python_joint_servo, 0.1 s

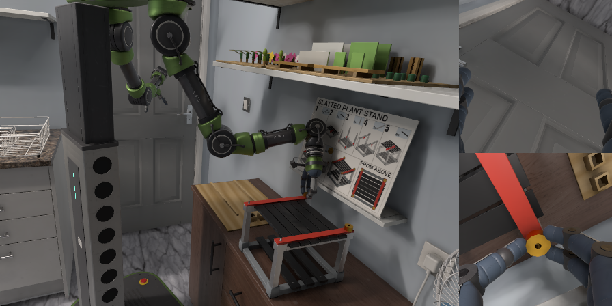R joints 37 23 83 -36 -105 -95, 466 -570 1008, 6 6 -100, 66 74 9, 16, tips 0 -16 143, 12 17 145, -12 17 145. L joints 41 36 76 -30 -114 -46, 532 685 1111, 33 34 -88, -94 6 -33, 126, tips 0 75 145, 12 -74 147, -12 -74 147. Torso joints 771. Base. Camera -440 -1066 1471, 66 68 -32, 73 -67 8
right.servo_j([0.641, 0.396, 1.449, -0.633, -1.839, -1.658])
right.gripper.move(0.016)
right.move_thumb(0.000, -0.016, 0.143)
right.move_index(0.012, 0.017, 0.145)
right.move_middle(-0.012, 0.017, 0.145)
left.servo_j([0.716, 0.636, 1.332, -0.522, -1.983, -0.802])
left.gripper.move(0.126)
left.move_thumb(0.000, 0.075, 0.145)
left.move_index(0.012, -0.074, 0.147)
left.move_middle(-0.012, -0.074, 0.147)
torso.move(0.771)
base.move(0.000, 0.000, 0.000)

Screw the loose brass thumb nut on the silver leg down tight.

right.servo_j([0.644, 0.429, 1.398, -0.637, -1.951, -1.477])
right.gripper.move(0.003)
left.servo_j([0.717, 0.635, 1.333, -0.522, -1.983, -0.802])
